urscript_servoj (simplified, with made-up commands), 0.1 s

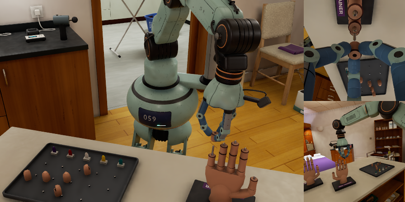R joints -29 34 63 -7 79 68, 522 267 242, -1 -7 -100, 79 -61 3, 13, tips 0 -14 146, 13 8 146, -14 7 146. Torso joints 285. Base. Camera 1192 267 684, -85 -21 -48, -25 97 1
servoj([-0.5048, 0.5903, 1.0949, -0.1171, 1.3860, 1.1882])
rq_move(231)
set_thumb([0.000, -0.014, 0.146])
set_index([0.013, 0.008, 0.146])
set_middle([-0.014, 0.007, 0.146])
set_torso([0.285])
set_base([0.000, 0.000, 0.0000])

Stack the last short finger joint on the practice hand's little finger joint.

servoj([-0.5040, 0.5900, 1.1023, -0.1166, 1.3777, 1.1872])
rq_move(255)
set_thumb([0.000, -0.005, 0.142])
set_index([0.001, 0.002, 0.139])
set_middle([0.000, 0.000, 0.139])
